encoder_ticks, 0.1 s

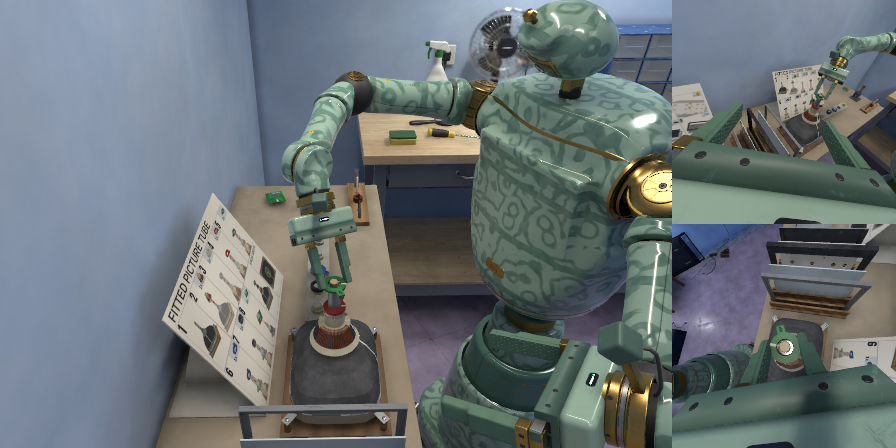R joints 107 18 -105 76 -69 61 -62, 552 35 1063, 1 61 -80, 100 1 1, 38. L joints 56 34 25 82 141 -141 -173, 533 393 1210, 49 -81 -31, -87 -50 -7, 110. Torso joints 339. Base. Camera 798 645 1620, -32 -77 -56, -92 38 -1
3266,2252,857,2908,1267,2741,1344,38,2687,2435,2330,2983,3649,445,83,110,339,0,0,2048

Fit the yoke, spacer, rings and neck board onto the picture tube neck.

3260,2252,856,2909,1265,2735,1345,28,2687,2435,2330,2983,3649,445,83,110,339,0,0,2048
